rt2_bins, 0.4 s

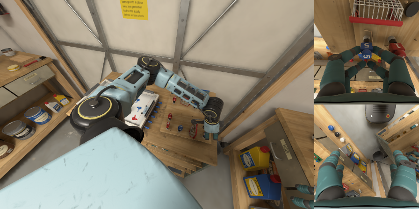R 358 -203 289, 0 0 -100, 0 100 0, 112, tips 19 -66 131, 19 66 131, -19 66 131, -19 -66 131. L 475 84 62, 19 -24 -95, 78 62 0, 20, tips 19 18 130, 19 -18 131, -19 -8 127, -19 9 127. Base. Head 53 50. Camera 99 61 602, 38 52 -77, 80 -60 0

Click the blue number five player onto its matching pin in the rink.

0 128 128 128 128 128 128 0 128 128 128 128 128 128 128 128 128 128 128 128 128 128 135 128 128 128 245 128 118 122 128 140 115 128 139 118 128 117 119 128 128 128 128 128
